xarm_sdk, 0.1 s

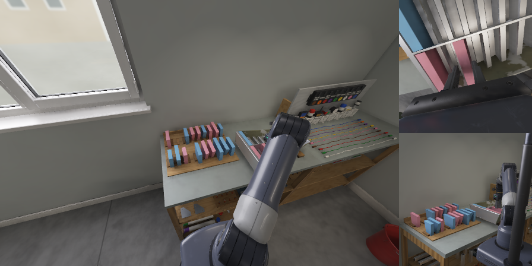R 469 -454 129, 1 1 -100, 1 -100 -1, 31. Base. Camera 23 129 760, 73 -20 -65, -26 -97 0
arm.set_servo_cartesian([468.7, -454.1, 128.6, -179.7, -0.7, 0.5])
arm.set_gripper_position(240)
base.move(0.0, 0.0, 0.0)

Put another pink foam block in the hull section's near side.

arm.set_servo_cartesian([480.9, -427.9, 152.8, -180.0, 0.0, 4.0])
arm.set_gripper_position(271)
base.move(-0.1, 0.1, 0.0)
